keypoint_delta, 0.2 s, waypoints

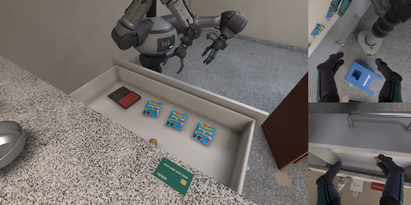R 85 371 598, -47 79 -39, 82 23 -52, 64, tips 0 -38 96, 8 37 97, -8 37 97. L 240 341 636, -47 88 2, 5 0 100, 56, tips 0 34 96, 8 -33 97, -8 -33 97. Camera 545, 1 71 71, 100 -1 0

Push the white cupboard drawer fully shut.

R524538527517500461515476468t500503500i500497500m500497500 L514498504502500517500501486t500509500i500490500m500490500
